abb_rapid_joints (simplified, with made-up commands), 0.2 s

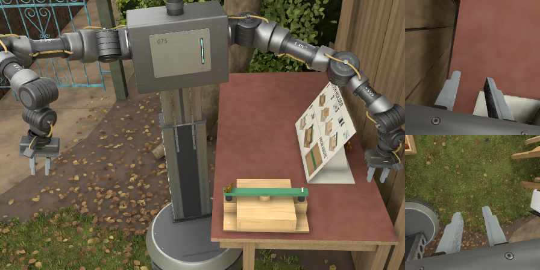R joints 125 62 -134 116 -84 -2 -42, 418 -515 1134, 1 -27 -96, 2 -96 27, 31. L joints 71 54 -111 37 -58 24 68, 476 659 899, -1 -6 -100, -24 -97 7, 37. Torso joints 895. Base. Camera 1477 -125 1968, -80 11 -59, 17 98 -5
T_ROB_R: MoveAbsJ [124.5,62.0,-133.5,116.5,-83.8,-1.8,-42.2], v10, fine, tool0;
T_ROB_R: g_MoveTo 30.5;
T_ROB_L: MoveAbsJ [70.8,53.5,-111.1,37.5,-58.2,23.8,67.6], v10, fine, tool0;
T_ROB_L: g_MoveTo 37.4;
Set_torso [894.9];
Set_base [0.0,0.0,0.0];

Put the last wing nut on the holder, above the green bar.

T_ROB_R: MoveAbsJ [124.5,62.0,-133.5,116.4,-83.7,-1.8,-42.3], v10, fine, tool0;
T_ROB_L: MoveAbsJ [70.3,53.6,-111.3,36.4,-58.1,24.9,67.0], v40, fine, tool0;
Set_base [0.1,0.0,0.0];
